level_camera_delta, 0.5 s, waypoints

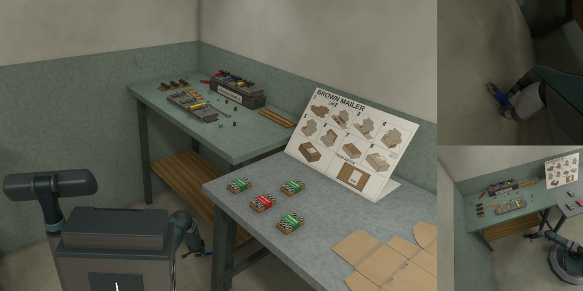R -24 1520 1394, 35 93 8, -12 -4 99, 9, tips 14 30 124, 15 65 125, 6 43 70. Base. Camera 1536, 2 50 87, 100 -4 0

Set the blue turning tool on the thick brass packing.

R500500500500500500491t501509500i501492500m500501505 B500500500
